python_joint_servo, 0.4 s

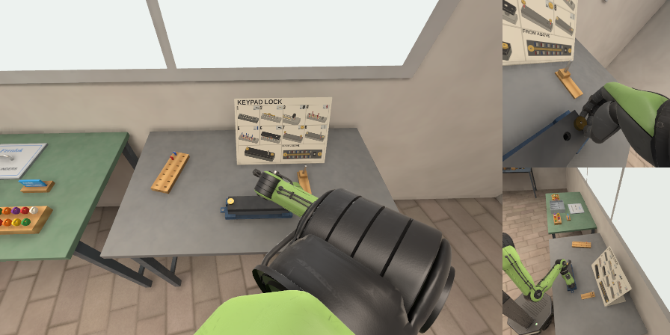R joints -15 35 106 -106 115, 281 -441 75, -1 -1 -100, -35 -94 1, 4, tips 7 39 122, 24 62 125, 6 54 122, -10 44 56. Torso joints 887. Base. Head -46 52. Camera 100 -54 786, 43 -45 -78, -72 -70 0
arm.servo_j([-0.269, 0.610, 1.850, -1.846, 2.010])
arm.gripper.move(0.004)
arm.move_thumb(0.007, 0.039, 0.122)
arm.move_index(0.024, 0.062, 0.125)
arm.move_middle(0.006, 0.054, 0.122)
arm.move_ring(-0.010, 0.044, 0.056)
torso.move(0.887)
base.move(0.000, 0.000, 0.000)
head.move(-0.799, 0.900)

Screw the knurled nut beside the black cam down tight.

arm.servo_j([-0.252, 0.608, 1.836, -1.848, 2.011])
arm.gripper.move(0.027)
arm.move_thumb(0.013, 0.024, 0.124)
arm.move_index(0.024, 0.070, 0.125)
arm.move_middle(0.006, 0.070, 0.125)
arm.move_ring(-0.010, 0.040, 0.063)
